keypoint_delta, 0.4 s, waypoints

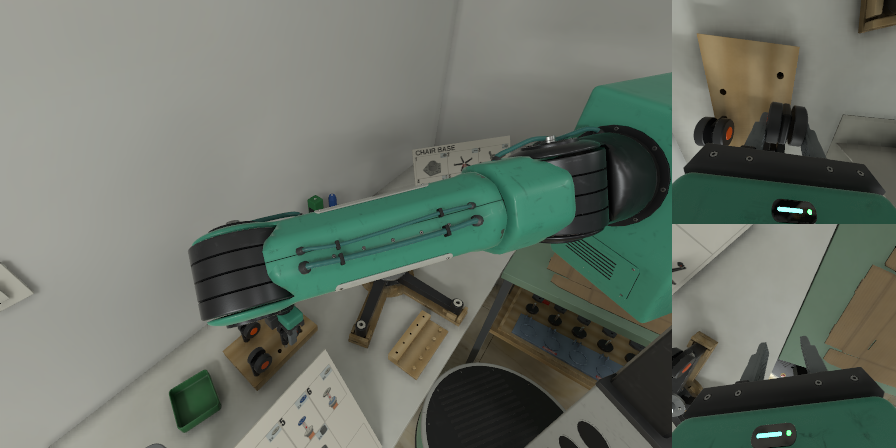R 596 684 833, 1 100 0, 99 -1 -17, 47. L -171 755 442, -5 100 -5, 70 -1 -71, 42. Base. Camera 852, -3 65 76, 100 5 0

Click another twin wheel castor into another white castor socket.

R500500500 L636463524475501503524501512 B500500500
